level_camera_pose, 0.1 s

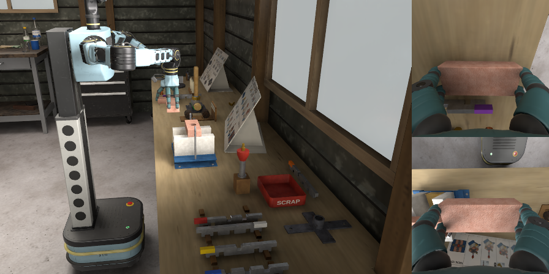R -156 476 1620, 0 100 0, -15 0 99, 112, tips 19 -71 127, 19 71 128, -19 71 128, -19 -71 128. L -253 650 2306, 0 100 0, -99 0 -15, 112, tips 19 71 127, 19 -72 127, -19 -72 127, -19 71 128. Base. Camera 677, 0 37 93, 100 0 0
R461619655500600500485500599112t500500500i500500500m500500500r500500500 L437662827500600500401500485112t500500500i500500500m500500500r500500500 B500500500

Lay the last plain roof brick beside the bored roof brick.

R463617649500600500486500599111t500533507i500440504m500435502r500556504 L437658827500600500401500485112t500464507i500558504m500556505r500445504
